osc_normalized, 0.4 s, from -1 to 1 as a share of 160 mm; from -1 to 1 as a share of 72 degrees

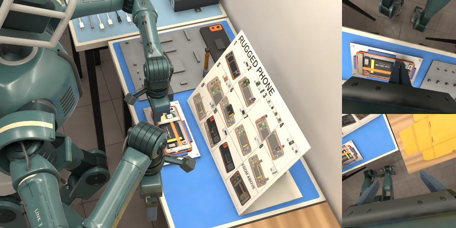R 300 -328 254, 0 0 -100, 0 -100 0, 110. L 367 35 50, 0 0 -100, -15 99 0, 3. Base. Camera 233 -949 1360, 11 60 -79, 99 -14 2

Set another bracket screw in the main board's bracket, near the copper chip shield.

[0.000, 0.000, 0.000, 0.000, 0.000, 0.000, -1.00, 0.004, -0.036, -0.020, 0.000, 0.000, 0.000, 0.99, 0.000, 0.000, 0.000]
